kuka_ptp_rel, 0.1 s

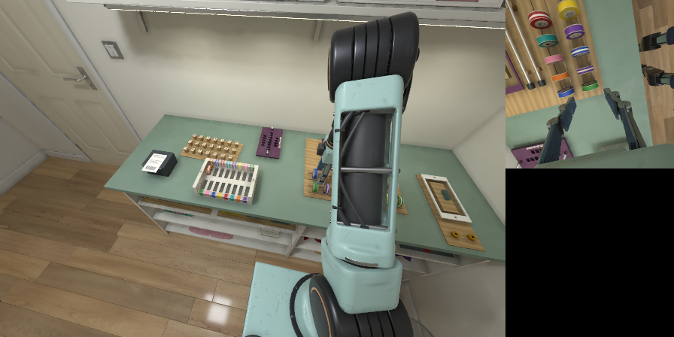R joints -16 40 -27 106 28 39 64, 521 -40 936, 3 0 -100, -100 1 -3, 66. Torso joints 433. Base. Camera -6 150 1563, 62 13 -78, 20 -98 0

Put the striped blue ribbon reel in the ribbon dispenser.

PTP_REL {A1 3.04, A2 1.21, A3 0.43, A4 -1.29, A5 0.29, A6 0.29, A7 -2.40}
